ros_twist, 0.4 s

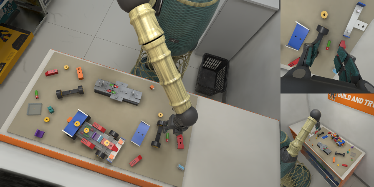R 729 97 142, 0 0 -100, -10 99 0, 55. Base. Camera 1020 -96 1083, -42 -1 -91, -26 96 11

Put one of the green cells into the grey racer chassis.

twist: {linear: {x: 0.030, y: 0.034, z: -0.080}, angular: {x: 0.00, y: 0.01, z: 0.02}}
gripper: {position: 0.054}
cmd_vel: {linear: {x: 0.000, y: 0.000}, angular: {z: 0.000}}
